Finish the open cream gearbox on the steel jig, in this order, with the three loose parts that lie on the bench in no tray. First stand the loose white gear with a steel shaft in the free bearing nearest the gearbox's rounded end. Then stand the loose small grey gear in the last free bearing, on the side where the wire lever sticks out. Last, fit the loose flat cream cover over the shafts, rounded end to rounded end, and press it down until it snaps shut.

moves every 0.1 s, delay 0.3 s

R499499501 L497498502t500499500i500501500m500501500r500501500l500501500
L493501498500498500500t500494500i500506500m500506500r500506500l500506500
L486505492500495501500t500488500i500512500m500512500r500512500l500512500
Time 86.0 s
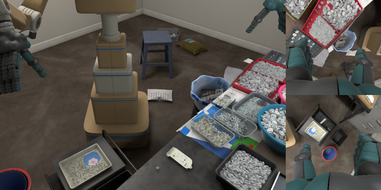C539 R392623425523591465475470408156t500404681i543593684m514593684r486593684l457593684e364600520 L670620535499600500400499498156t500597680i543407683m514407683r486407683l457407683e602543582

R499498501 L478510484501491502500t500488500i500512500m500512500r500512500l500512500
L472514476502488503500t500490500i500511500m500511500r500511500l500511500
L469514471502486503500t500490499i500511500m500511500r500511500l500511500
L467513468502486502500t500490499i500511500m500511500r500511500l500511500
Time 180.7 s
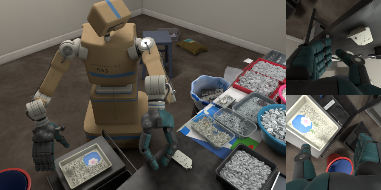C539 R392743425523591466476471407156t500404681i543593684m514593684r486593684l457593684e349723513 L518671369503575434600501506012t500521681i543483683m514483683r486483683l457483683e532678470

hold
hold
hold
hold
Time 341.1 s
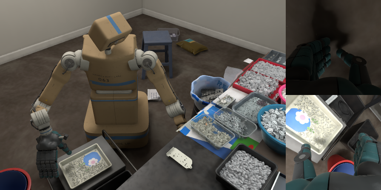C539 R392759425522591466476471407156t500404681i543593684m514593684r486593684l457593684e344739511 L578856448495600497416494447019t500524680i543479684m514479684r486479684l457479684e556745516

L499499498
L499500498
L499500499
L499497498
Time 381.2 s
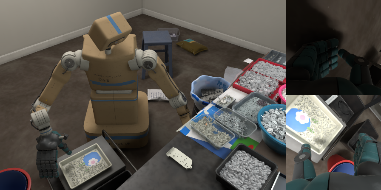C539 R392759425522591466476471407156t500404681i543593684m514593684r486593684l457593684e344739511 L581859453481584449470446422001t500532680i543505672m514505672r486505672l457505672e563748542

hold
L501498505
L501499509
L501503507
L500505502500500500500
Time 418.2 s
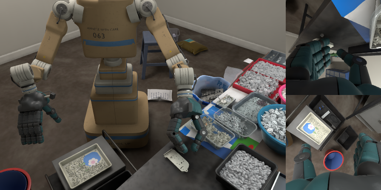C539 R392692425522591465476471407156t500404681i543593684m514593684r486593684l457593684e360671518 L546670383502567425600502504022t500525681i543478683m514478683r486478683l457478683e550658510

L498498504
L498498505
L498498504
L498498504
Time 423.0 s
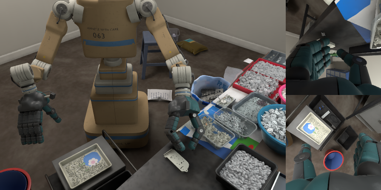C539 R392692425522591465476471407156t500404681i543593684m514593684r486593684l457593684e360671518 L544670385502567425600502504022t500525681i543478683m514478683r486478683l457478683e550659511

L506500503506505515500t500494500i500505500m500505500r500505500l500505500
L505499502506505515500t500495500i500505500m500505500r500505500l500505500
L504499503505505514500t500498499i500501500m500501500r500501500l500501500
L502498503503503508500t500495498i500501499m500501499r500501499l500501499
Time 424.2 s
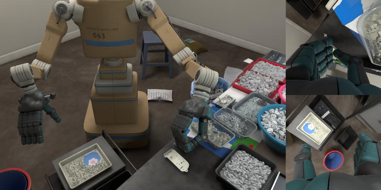C539 R392692425522591465476471407156t500404681i543593684m514593684r486593684l457593684e360671518 L546672386471572437594534496000t500512678i543487683m514487683r486487683l457487683e559648508

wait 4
L502499504
L503500506
L502500506
L499499504
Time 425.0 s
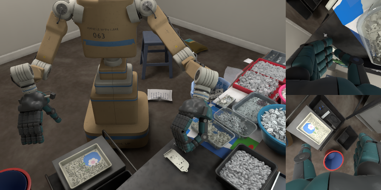C539 R392692425522591465476471407156t500404681i543593684m514593684r486593684l457593684e360671518 L546672386471572437594533496004t500516680i543486684m514486684r486486684l457486684e559648508

L498499503
L497499501
L497498500
L497498500
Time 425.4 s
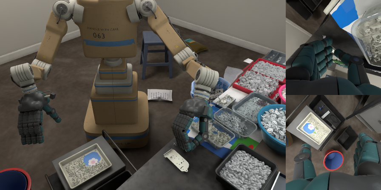C539 R392692425522591465476471407156t500404681i543593684m514593684r486593684l457593684e360671518 L547673388472572437594533496004t500516680i543486684m514486684r486486684l457486684e560649510

L497498501
hold
L498498501
hold
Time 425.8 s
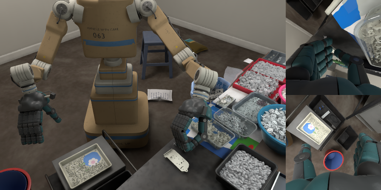C539 R392692425522591465476471407156t500404681i543593684m514593684r486593684l457593684e360671518 L546673388471572437594533496004t500516680i543486684m514486684r486486684l457486684e560650510

hold
hold
Li500501500
hold
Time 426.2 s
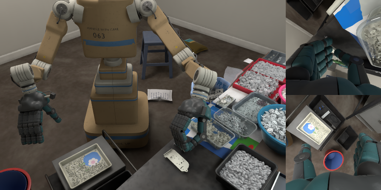C539 R392692425522591465476471407156t500404681i543593684m514593684r486593684l457593684e360671518 L546673388471572437594533496004t500516680i543486684m514486684r486486684l457486684e560650510

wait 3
L500497500
L499497500
L498497500
hold
hold
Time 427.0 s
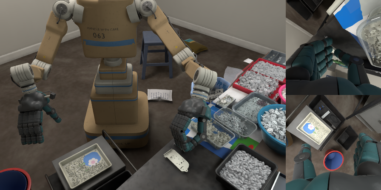C539 R392692425522591465476471407156t500404681i543593684m514593684r486593684l457593684e360671518 L546673388471572437594534496004t500516680i543487684m514487684r486487684l457487684e560650510

hold
L500497500
L502497499
L501496497
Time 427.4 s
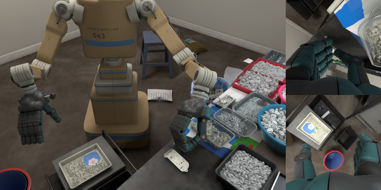C539 R392692425522591465476471407156t500404681i543593684m514593684r486593684l457593684e360671518 L546673387471572437594533496004t500516680i543487684m514487684r486487684l457487684e559649509

L500495496
L497496495
L494497496
L495497498
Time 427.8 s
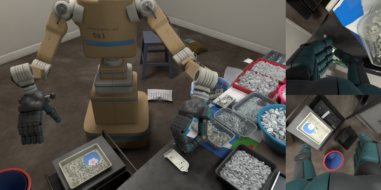C539 R392692425522591465476471407156t500404681i543593684m514593684r486593684l457593684e360671518 L546673386471572437594534496004t500516680i543487684m514487684r486487684l457487684e559648508

hold
hold
hold
hold
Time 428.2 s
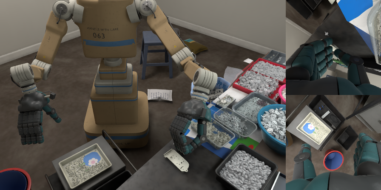C539 R392692425522591465476471407156t500404681i543593684m514593684r486593684l457593684e360671518 L545672384471572437594533496004t500516680i543487684m514487684r486487684l457487684e557647506

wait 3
L498498504
L497498505
L498498505
L498498503
L499499502
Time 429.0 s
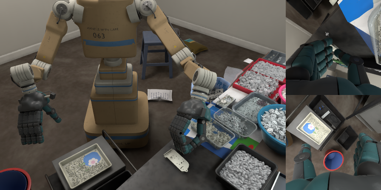C539 R392692425522591465476471407156t500404681i543593684m514593684r486593684l457593684e360671518 L544672384471572437594533496004t500516680i543487684m514487684r486487684l457487684e557648507

L499500502
L500500502
L500500501
hold
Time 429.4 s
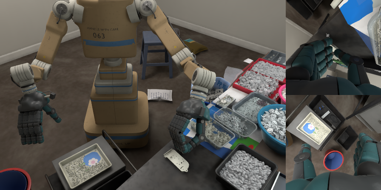C539 R392692425522591465476471407156t500404681i543593684m514593684r486593684l457593684e360671518 L544672386472572437594533496004t500516680i543487684m514487684r486487684l457487684e557649507

L499498501
L498496500
L497495499
L494494499
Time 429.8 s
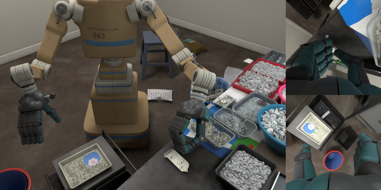C539 R392692425522591465476471407156t500404681i543593684m514593684r486593684l457593684e360671518 L544673385471572437594534496004t500516680i543487684m514487684r486487684l457487684e557649508

L490494501
L489496504
L490500506
L493501505
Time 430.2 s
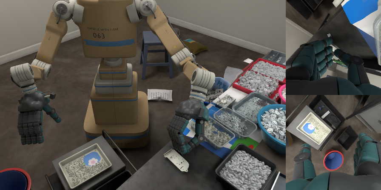C539 R392692425522591465476471407156t500404681i543593684m514593684r486593684l457593684e360671518 L542672385471572437594534496004t500516680i543487684m514487684r486487684l457487684e557648507

L497502504
L500501504
L501499503
L502497502
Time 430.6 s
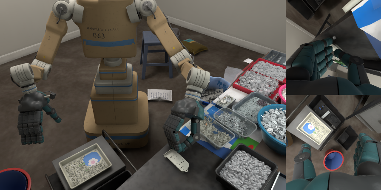C539 R392692425522591465476471407156t500404681i543593684m514593684r486593684l457593684e360671518 L539672386472572436594533496004t500516680i543487684m514487684r486487684l457487684e556651508

hold
L501498502
L501498502
hold
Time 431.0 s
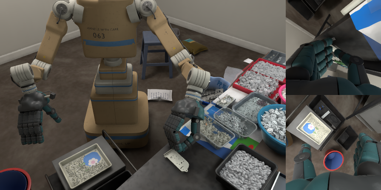C539 R392692425522591465476471407156t500404681i543593684m514593684r486593684l457593684e360671518 L539673387472572437594533496004t500516680i543487684m514487684r486487684l457487684e556651508

hold
L498497500
L498495498
L502493496
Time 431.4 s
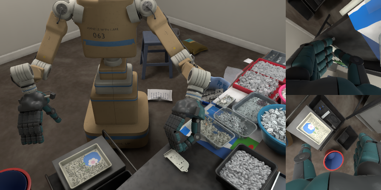C539 R392692425522591465476471407156t500404681i543593684m514593684r486593684l457593684e360671518 L540673387472572437594533496004t500516680i543487684m514487684r486487684l457487684e556651509

L507493496
L510496495
L511499495
L507500497
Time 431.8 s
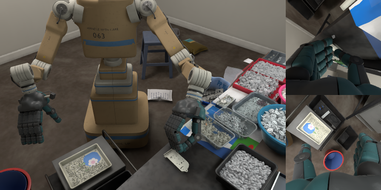C539 R392692425522591465476471407156t500404681i543593684m514593684r486593684l457593684e360671518 L540672385471572437594533496004t500516680i543487684m514487684r486487684l457487684e556650507

hold
hold
hold
hold
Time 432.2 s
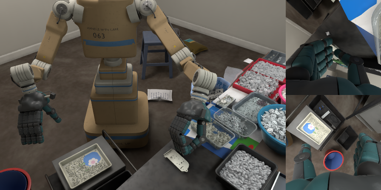C539 R392692425522591465476471407156t500404681i543593684m514593684r486593684l457593684e360671518 L544672383471572437594534495004t500516680i543487684m514487684r486487684l457487684e556647506

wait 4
L496496504
L493494507
L489496508
L488499508
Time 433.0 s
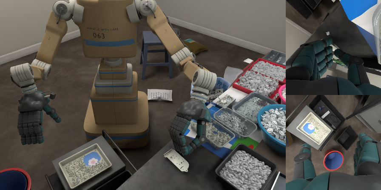C539 R392692425522591465476471407156t500404681i543593684m514593684r486593684l457593684e360671518 L544672383472572437594533496004t500516680i543487684m514487684r486487684l457487684e556647506

L490501509
L494503509
L499503507
L501500505
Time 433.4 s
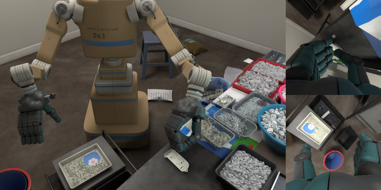C539 R392692425522591465476471407156t500404681i543593684m514593684r486593684l457593684e360671518 L539671386472572436594533496004t500516680i543487684m514487684r486487684l457487684e556650507

L502499504
L502499503
L502498502
L501498502
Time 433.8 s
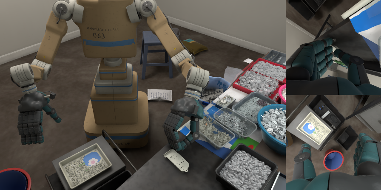C539 R392692425522591465476471407156t500404681i543593684m514593684r486593684l457593684e360671518 L539673389472572436594533496004t500516680i543487684m514487684r486487684l457487684e557653510

L501498502
L501498502
hold
L500497502
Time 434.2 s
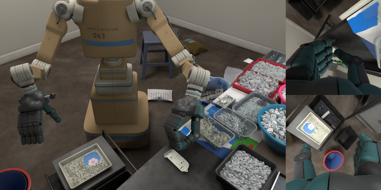C539 R392692425522591465476471407156t500404681i543593684m514593684r486593684l457593684e360671518 L540673389471572437594533496004t500516680i543487684m514487684r486487684l457487684e558653510

hold
hold
L499498501
hold
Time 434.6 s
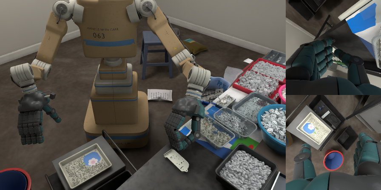C539 R392692425522591465476471407156t500404681i543593684m514593684r486593684l457593684e360671518 L540673390472572437594533496004t500516680i543487684m514487684r486487684l457487684e558652511

hold
hold
hold
L499497501
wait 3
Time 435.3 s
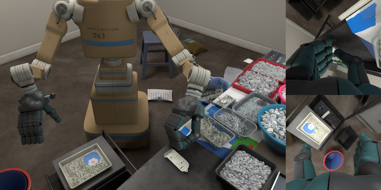C539 R392692425522591465476471407156t500404681i543593684m514593684r486593684l457593684e360671518 L540673390472572437594533496004t500516680i543487684m514487684r486487684l457487684e558652511

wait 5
L499496501
L498494499
L500493494
L504493490
L509496490
L511499492
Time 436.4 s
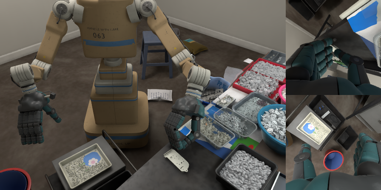C539 R392692425522591465476471407156t500404681i543593684m514593684r486593684l457593684e360671518 L540672389472572437594533496004t500516680i543487684m514487684r486487684l457487684e558652510

L509502496
L505502500
L502502503
L500500505
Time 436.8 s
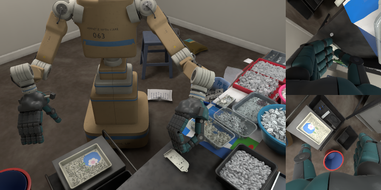C539 R392692425522591465476471407156t500404681i543593684m514593684r486593684l457593684e360671518 L542671385471572437594534496004t500516680i543487684m514487684r486487684l457487684e557648506

L499499505
L499498505
L498497504
L499498505
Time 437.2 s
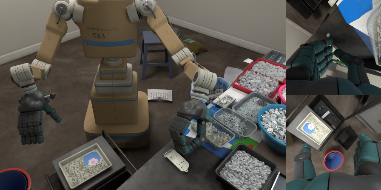C539 R392692425522591465476471407156t500404681i543593684m514593684r486593684l457593684e360671518 L545673385471572437594534496004t500516680i543487684m514487684r486487684l457487684e557648507

L499499505
L499498505
L499497504
L499497504
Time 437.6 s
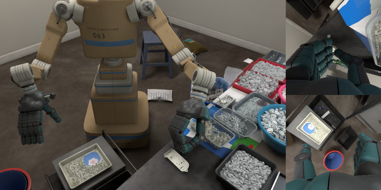C539 R392692425522591465476471407156t500404681i543593684m514593684r486593684l457593684e360671518 L544673386472572437594533496004t500516680i543487684m514487684r486487684l457487684e558649508

L499498504
L499498505
L499498505
L499498505
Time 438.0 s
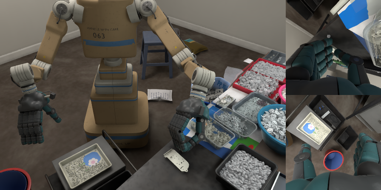C539 R392692425522591465476471407156t500404681i543593684m514593684r486593684l457593684e360671518 L544673388472572437594533496004t500516680i543487684m514487684r486487684l457487684e559650509

L499498504
L499498504
hold
L499498503
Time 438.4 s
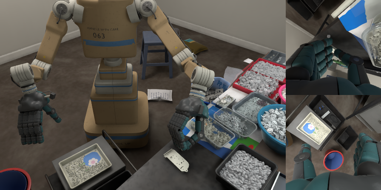C539 R392692425522591465476471407156t500404681i543593684m514593684r486593684l457593684e360671518 L544673389472572437594533496004t500516680i543487684m514487684r486487684l457487684e560651511

hold
hold
L500497499
L500497497
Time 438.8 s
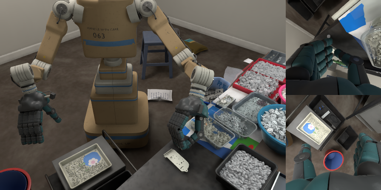C539 R392692425522591465476471407156t500404681i543593684m514593684r486593684l457593684e360671518 L544673390472572437594533496004t500516680i543487684m514487684r486487684l457487684e560652512

L500497496
L500497496
L500497498
hold
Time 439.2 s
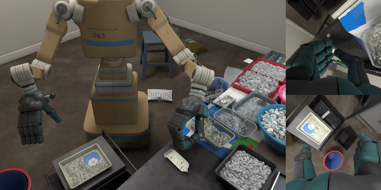C539 R392692425522591465476471407156t500404681i543593684m514593684r486593684l457593684e360671518 L544673389471572437594534496004t500516680i543487684m514487684r486487684l457487684e560651511

hold
hold
hold
hold
hold
